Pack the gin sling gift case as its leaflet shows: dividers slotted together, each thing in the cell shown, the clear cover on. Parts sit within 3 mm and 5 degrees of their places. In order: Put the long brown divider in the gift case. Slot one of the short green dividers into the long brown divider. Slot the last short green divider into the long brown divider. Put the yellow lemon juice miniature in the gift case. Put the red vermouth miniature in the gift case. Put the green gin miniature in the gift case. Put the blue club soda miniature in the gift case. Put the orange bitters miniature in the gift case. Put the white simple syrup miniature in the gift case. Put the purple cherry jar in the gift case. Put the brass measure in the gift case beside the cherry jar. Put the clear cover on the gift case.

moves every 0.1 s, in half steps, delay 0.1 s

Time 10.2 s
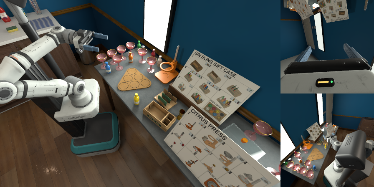C552 R453592419598508483517503599110e359599344

B500492592
B501492591
B501488579
R497496482 B505490575
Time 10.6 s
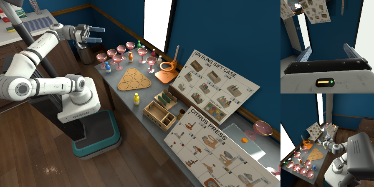C552 R447593438600509505495504600110e371598342

B505488575
B503484566
B504486561
R501502510 B504485556
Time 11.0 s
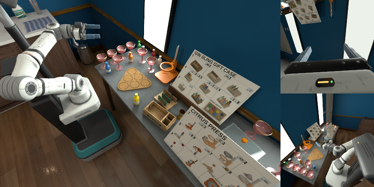C552 R440592446598508519480503598110e379598344

B502483546
B502483538
R500502504 B501483529
R502502500500502500500 B501482521
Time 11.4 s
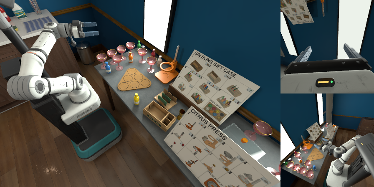C552 R436592455595508529470504595110e386599345

hold
hold
hold
R500498498
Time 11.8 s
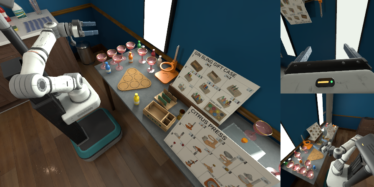C552 R435592457595508531469504595110e387598346

hold
hold
hold
R505504512504506504460 B500500500
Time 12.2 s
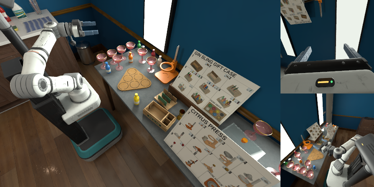C552 R435592457595508531468504595110e388598346

R515510525507512510460
R520514539513518517460
R524516543517522521460
R529522548519526523460
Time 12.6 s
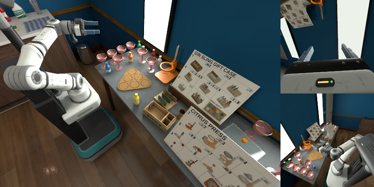C552 R437594462596513525476496597091e381591354

R531524548521528523460
R534522542523528521460
R534522536523528519460
R536524532523528517500
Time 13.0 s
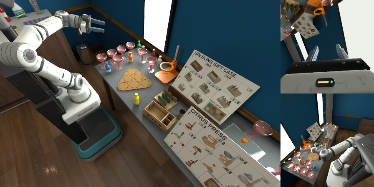C552 R444599472596527509497479598055e375578374

R539526528523528515500
R541526524523530513500
R541526520525530511500
R541528518525530511500
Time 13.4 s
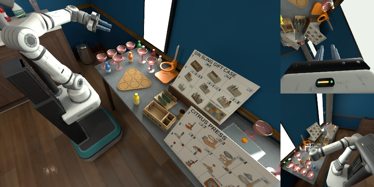C552 R452604478592538494521464591024e374572391

R543528514525530511500
R545528512526530509500
R545528510526530507500
R544528506524530507500
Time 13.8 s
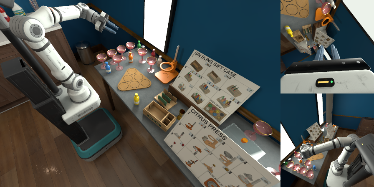C552 R462610481586547482543450575024e376569406

R544528506524532505500
R546528504526532505500
R548528501526532503500
R548528497524532503500
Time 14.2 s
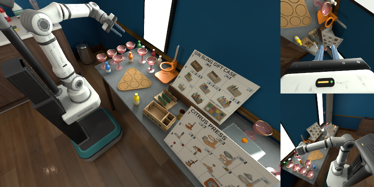C552 R471617482579555472561441553024e381568418

R546530497524532503500
R548530497524532501500
R548530493524534499500
R549530491524534499500
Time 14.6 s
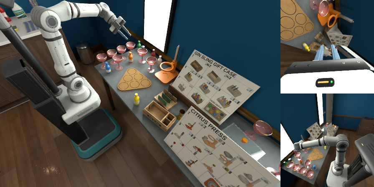C552 R482623481570563465571435526024e387568427

R547528489522532499500
R547528487522532499500
R547530487522534499500
R549530485522534497500
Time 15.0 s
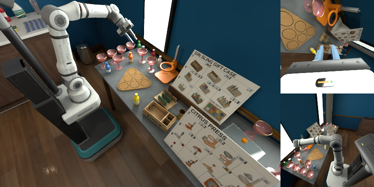C552 R492629479561569460574433497024e395570434

R549528483522534497500
R547528479522534497500
R547530477522536497500
R545530476520536495500
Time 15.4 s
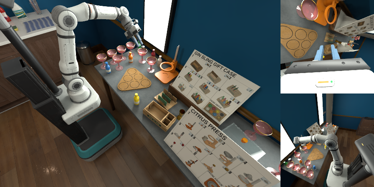C552 R502636475551575458568435467024e404573439

R545528476520534495500
R545528474520534495500
R548528471520536495500
R546530468518536495500
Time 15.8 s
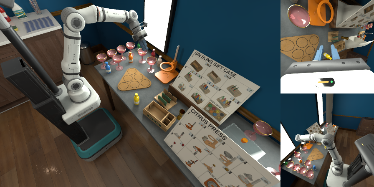C552 R512642470543580457554440441024e413576441

R546528468518534493500
R544528466518536493500
R544528464518536493500
R544530462518536493500
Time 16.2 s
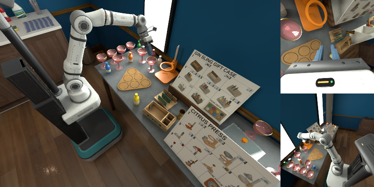C552 R522648463535584459534448422024e422580441

R542528462516536493500
R542528460516536495500
R542528458516536493500
R540530456516536493500
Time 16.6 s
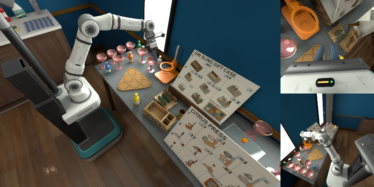C552 R531655455528588461509457410024e431584440

R538528456516536493500
R541528454516536493500
R539528452517538491500
R537530450516538493500
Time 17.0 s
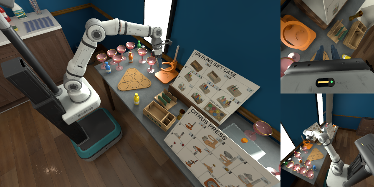C552 R540661445522591465482469407024e439588437

R535528448514536493500
R535530446514536493500
R533528446514538493500
R533528446515538491500
